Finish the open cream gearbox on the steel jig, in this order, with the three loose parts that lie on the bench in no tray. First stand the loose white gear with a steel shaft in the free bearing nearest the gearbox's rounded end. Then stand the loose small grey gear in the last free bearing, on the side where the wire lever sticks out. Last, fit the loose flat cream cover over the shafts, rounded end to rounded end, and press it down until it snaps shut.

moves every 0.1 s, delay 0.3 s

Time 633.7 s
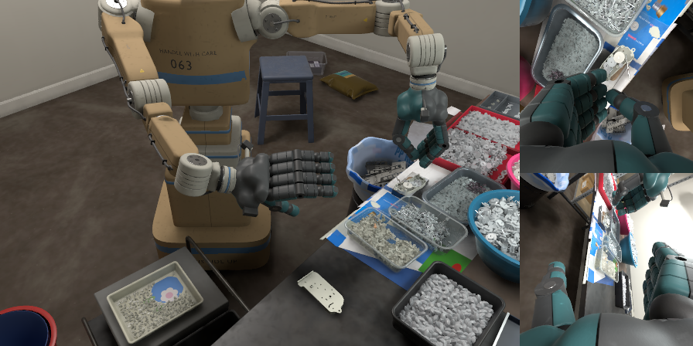C539 R531660425594531512533411469156t500404681i543593684m514593684r486593684l457593684e430632492 L609660467514598483404517523000t500512680i543490682m514490682r486490682l457490682e601601562

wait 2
L501498503500499500500
L503498503
L506498501501497501500
L509498500501495501500
L511500499502493502500
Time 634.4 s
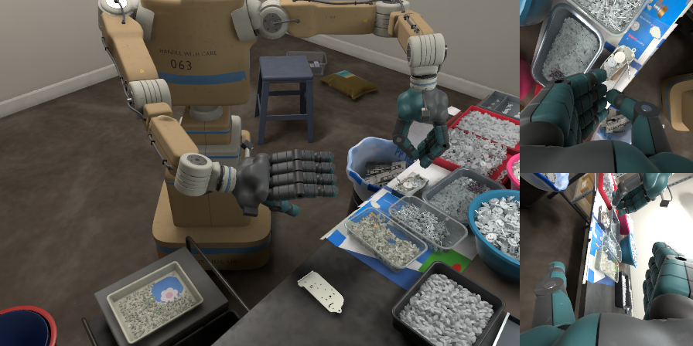C539 R531660425594531512533411469156t500404681i543593684m514593684r486593684l457593684e430632492 L610660467514598483404517522000t500513680i543490682m514490682r486490682l457490682e601602562

L514499499502491502500
L515499498502491502500
L515499498502492501500
L512500498502493501500
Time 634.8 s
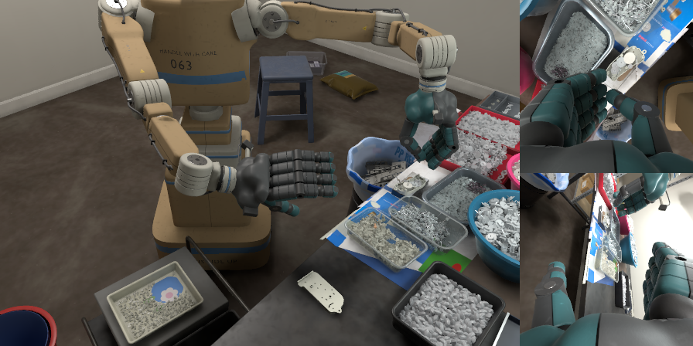C539 R531660425594531512533411469156t500404681i543593684m514593684r486593684l457593684e430632492 L614660466512598487402514514000t500513680i543490682m514490682r486490682l457490682e600609558

L509500499502494501500
L506499500501496500500
L503498501500498499500
L501497502500499499500
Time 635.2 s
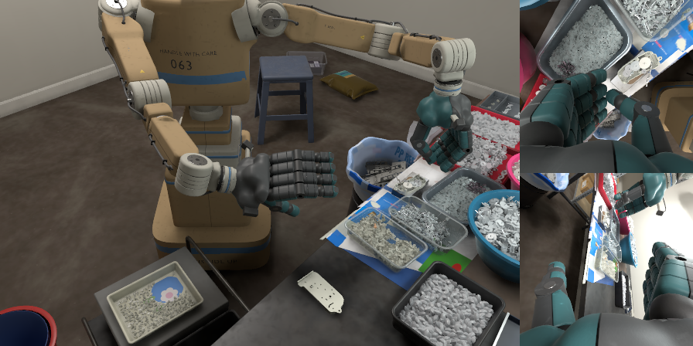C539 R531660425594531511533411469156t500404681i543593684m514593684r486593684l457593684e430632492 L620660465510599491401510504000t500513680i543490682m514490682r486490682l457490682e598616550

hold
hold
hold
hold
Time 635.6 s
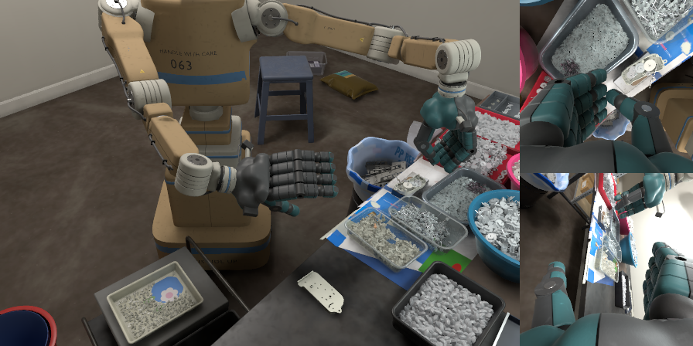C539 R531660425594531512533411469156t500404681i543593684m514593684r486593684l457593684e430632492 L622661464510599493400510500000t500513680i543490682m514490682r486490682l457490682e597617547

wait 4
R497493506e503488498 L499494502
R497486506e503476498 L499487502e496498493
R496478506e505461499 L499479503499500500500e495492493
R496470507e503463500 L499474503e495488491
R496463508498500500500e500475503 L499472502e494488489
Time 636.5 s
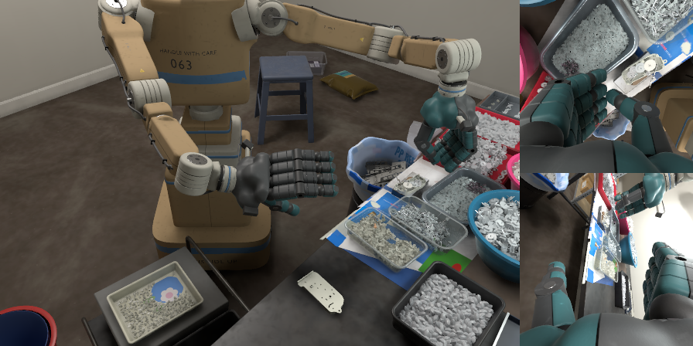C539 R531658425594531512533411469156t500404681i543593684m514593684r486593684l457593684e430632492 L622659464510599493401510500000t500513680i543490682m514490682r486490682l457490682e597617547

R496465508498500500500e500477503 L499475501e494490489
R497470507e502470501 L499479502e494490490
R497475507499500500500e503468501 L499483502e494491491
R497471507498500500500e502468501 L499479502e494489491
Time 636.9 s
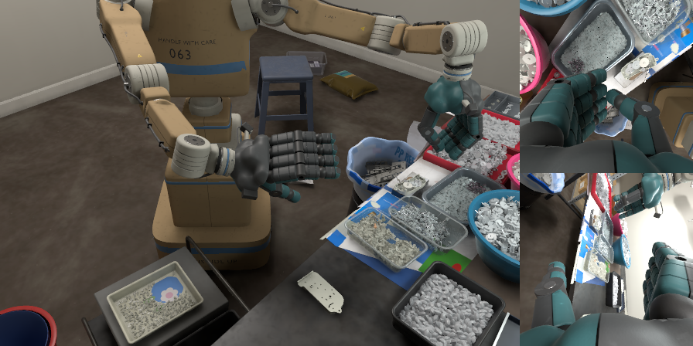C539 R531646426594531511533410470156t500404681i543593684m514593684r486593684l457593684e430622493 L622649464510599492401510500000t500513680i543490682m514490682r486490682l457490682e597610547

R497468507e502467501 L499477502e494487491
R496470507499500499500e503466501 L498478502e494488491
R496471507499500499500e503465501 L498479502e494488490
R497471507498500500500e503465501 L499478502e494487490
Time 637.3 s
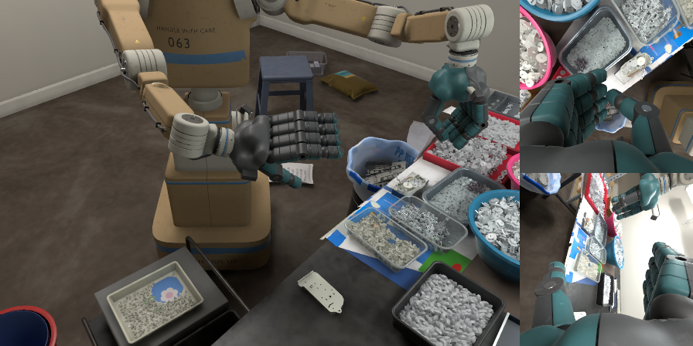C539 R531634426594532510533410472156t500404681i543593684m514593684r486593684l457593684e429612494 L622641464510599492400510500000t500513680i543490682m514490682r486490682l457490682e596603546

R497471507e504465501 L499479502e494487491
R497475507499500500500e504464500 L499482502e494488491
R497481507e505463500 L499487502e494490491
R497490506e504474501 L499493502
